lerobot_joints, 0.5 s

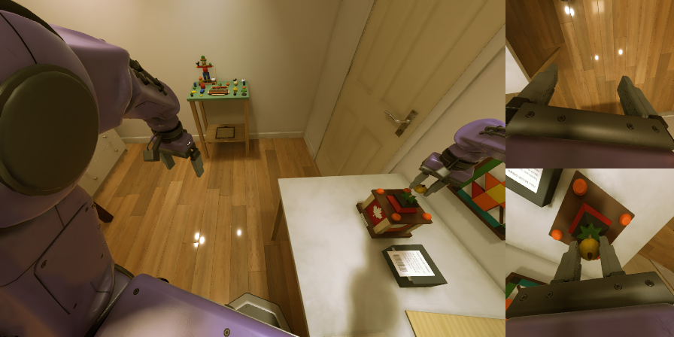R joints 127 15 -9 59 21 -80 35, 615 -418 248, 0 0 -100, 49 87 0, 31. L joints 170 -18 -24 121 44 -70 -15, 401 330 329, 0 0 -100, 0 100 0, 94. Torso joints 797. Base. Camera 126 23 712, 64 20 -74, 30 -95 0
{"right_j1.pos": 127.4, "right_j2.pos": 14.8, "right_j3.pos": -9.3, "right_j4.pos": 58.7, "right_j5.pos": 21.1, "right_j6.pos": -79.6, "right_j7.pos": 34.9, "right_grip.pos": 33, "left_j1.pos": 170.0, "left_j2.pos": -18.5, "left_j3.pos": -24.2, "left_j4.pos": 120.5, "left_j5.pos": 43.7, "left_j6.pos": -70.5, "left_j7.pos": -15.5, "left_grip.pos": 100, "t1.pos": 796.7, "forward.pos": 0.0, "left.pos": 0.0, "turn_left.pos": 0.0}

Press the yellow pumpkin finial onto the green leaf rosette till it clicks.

{"right_j1.pos": 125.1, "right_j2.pos": 15.3, "right_j3.pos": -8.6, "right_j4.pos": 58.6, "right_j5.pos": 20.0, "right_j6.pos": -76.7, "right_j7.pos": 31.4, "right_grip.pos": 0, "left_j1.pos": 170.0, "left_j2.pos": -18.5, "left_j3.pos": -24.2, "left_j4.pos": 120.5, "left_j5.pos": 43.7, "left_j6.pos": -70.5, "left_j7.pos": -15.4, "left_grip.pos": 100, "t1.pos": 796.7, "forward.pos": -0.1, "left.pos": 0.0, "turn_left.pos": 0.0}
